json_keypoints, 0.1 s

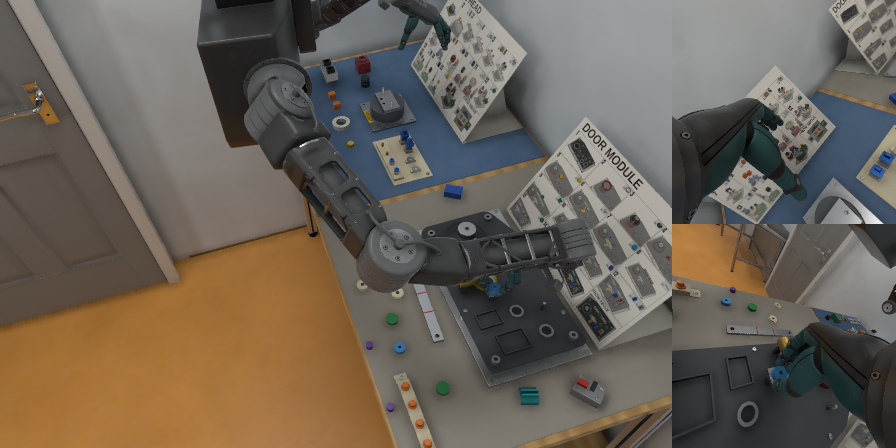R 442 -425 88, -1 1 -100, -83 55 1, 18, tips 15 30 124, 25 63 126, 6 62 125, -10 40 66. L 418 252 254, 0 0 -100, -98 20 0, 96, tips 15 12 123, 21 -106 124, 4 -106 125, -13 -107 122. Base. Camera 109 -1035 1097, 1 64 -77, 99 -10 -8
{"right": {"points": [442.3, -425.4, 208.1, 457.3, -435.3, 88.0, 425.8, -414.3, 88.3], "thumb": [15.5, 29.8, 124.4], "index": [24.5, 63.4, 126.5], "middle": [5.9, 61.7, 125.3], "ring": [-9.9, 40.0, 65.9]}, "left": {"points": [417.1, 252.6, 374.3, 360.7, 263.5, 254.0, 474.4, 240.6, 254.6], "thumb": [15.0, 12.1, 123.1], "index": [21.0, -105.7, 124.2], "middle": [4.0, -106.3, 125.3], "ring": [-12.5, -106.8, 121.6]}, "base": [0.0, 0.0, 0.000]}

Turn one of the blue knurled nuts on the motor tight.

{"right": {"points": [442.0, -426.7, 207.1, 448.7, -435.3, 87.1, 433.7, -418.5, 87.2], "thumb": [14.4, 29.8, 124.4], "index": [23.5, 58.4, 125.5], "middle": [6.9, 61.7, 125.3], "ring": [-9.9, 40.3, 65.3]}, "left": {"points": [416.8, 252.4, 374.1, 360.4, 263.1, 253.8, 474.1, 240.2, 254.4]}}
